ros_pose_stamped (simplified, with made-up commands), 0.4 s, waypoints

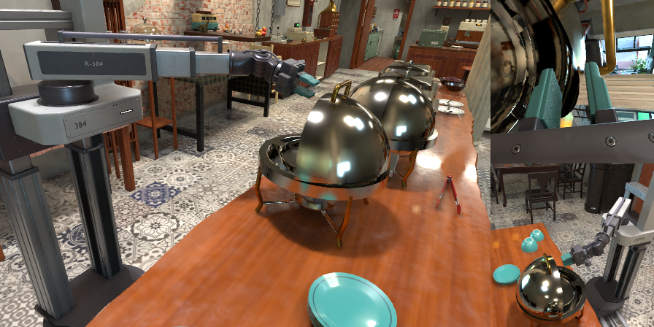R 655 371 1174, 96 -6 -26, 25 -8 96, 27. Camera 955 -533 1375, -44 78 -44, 86 51 5
pose: {position: {x: 0.6552, y: 0.3706, z: 1.1743}, orientation: {x: 0.595, y: 0.525, z: 0.429, w: 0.432}}
gripper: {position: 0.0267}

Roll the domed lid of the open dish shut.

pose: {position: {x: 0.7087, y: 0.3667, z: 1.2032}, orientation: {x: 0.544, y: 0.505, z: 0.458, w: 0.490}}
